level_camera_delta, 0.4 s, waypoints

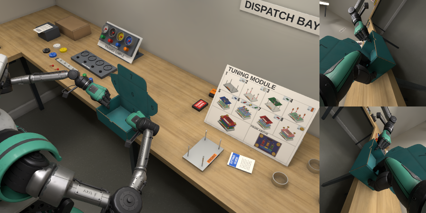R -113 954 878, 8 92 40, -70 -23 67, 6, tips 16 33 123, 16 65 125, 6 44 70, -10 41 62, -21 40 56. L -269 961 1034, 42 90 9, -71 26 65, 0, tips 14 -37 122, 16 -57 123, 7 -46 63, -10 -43 56, -22 -42 51. Base. Camera 1886, 0 68 73, 100 0 0

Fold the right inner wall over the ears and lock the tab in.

R502500501502500501494t501512497i502485496m500500497r500500498l500500498 L500510499500501502500t502489497i501510496m500501500r500501501l500500500 B500500500
